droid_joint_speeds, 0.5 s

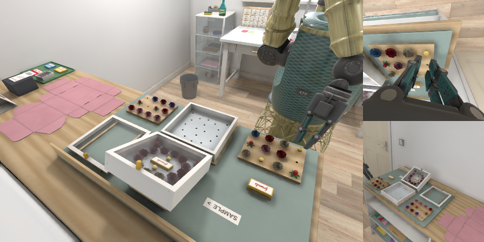R joints 161 -5 43 124 -56 -35 98, 564 96 84, 41 -8 -91, 19 98 0, 20. Torso joints 458. Base. Camera 1129 94 528, -56 -53 -64, -67 74 -4

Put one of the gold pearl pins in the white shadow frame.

[0.00, -0.02, 0.00, 0.00, 0.00, 0.01, 0.01, 0.82, 0.000, 0.000, 0.000, 0.000]
